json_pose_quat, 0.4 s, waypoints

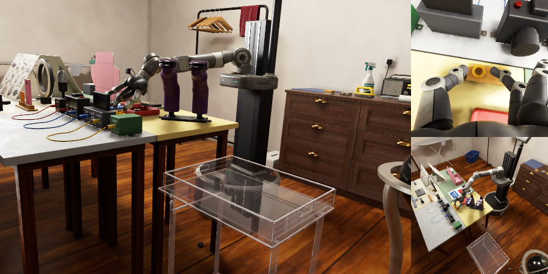R 908 131 784, 68 16 -71, 26 -97 2, 48, tips 0 -37 176, 30 122 160, 0 34 178, -30 119 162. Base. Camera 1490 1575 1017, -59 -78 -23, -81 59 6
{"arm": {"position": [0.908, 0.131, 0.784], "rotation": [0.039, -0.917, -0.125, -0.378], "gripper": 0.048, "thumb": [0.000, -0.037, 0.176], "index": [0.030, 0.122, 0.160], "middle": [0.000, 0.034, 0.178], "ring": [-0.030, 0.119, 0.162]}, "base": [0.000, 0.000, 0.000]}

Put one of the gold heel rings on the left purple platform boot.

{"arm": {"position": [0.912, 0.133, 0.762], "rotation": [0.038, -0.916, -0.125, -0.379], "thumb": [0.000, -0.038, 0.176], "index": [0.030, 0.125, 0.156], "ring": [-0.030, 0.124, 0.156]}}
